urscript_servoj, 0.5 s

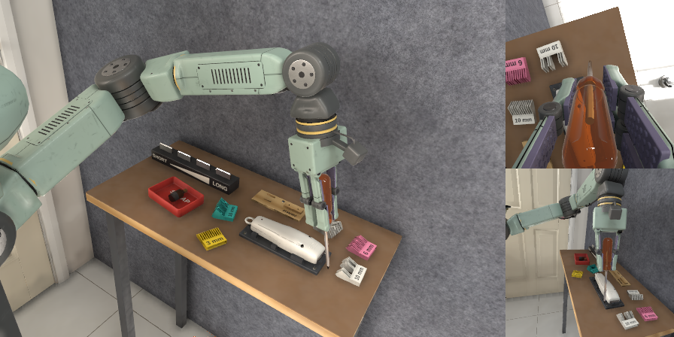R joints 16 109 73 88 69 90 18, 431 -521 970, -12 -26 -96, -80 60 -7, 25. Torso joints 543. Camera -137 -468 1406, 83 12 -55, 20 -98 9
servoj([0.2722, 1.9067, 1.2730, 1.5305, 1.2055, 1.5734, 0.3208])
rq_move(203)
set_torso([0.543])

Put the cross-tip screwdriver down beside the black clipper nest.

servoj([0.0280, 1.7147, 1.2994, 1.9060, 1.3530, 1.2000, -0.0194])
rq_move(222)
